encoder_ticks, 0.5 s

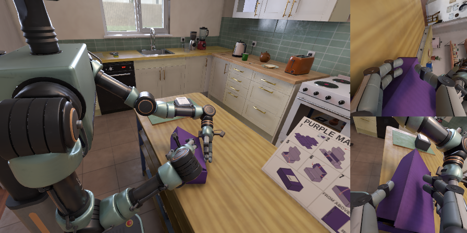R joints -6 -1 125 54 -91 7, 422 -42 990, 27 82 -50, 92 -7 39, 60, tips 0 -40 146, 12 37 147, -12 38 147. L joints 48 -13 34 52 -99 63, 536 -83 933, -38 -80 -46, -39 -31 87, 24, tips 0 21 146, 12 -20 147, -12 -20 147. Torso joints 753. Base. Camera 205 -537 1473, 30 80 -52, 94 -34 3
1981,2036,3473,2667,1014,2131,60,0,-40,146,12,37,147,-12,38,147,2590,1902,2435,2637,918,2770,24,0,21,146,12,-20,147,-12,-20,147,753,0,0,2048

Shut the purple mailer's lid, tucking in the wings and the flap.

1996,2064,3434,2689,1041,2229,57,0,-36,145,12,38,147,-12,38,147,2589,1902,2436,2637,917,2772,24,0,21,146,12,-20,147,-12,-19,147,752,0,0,2048
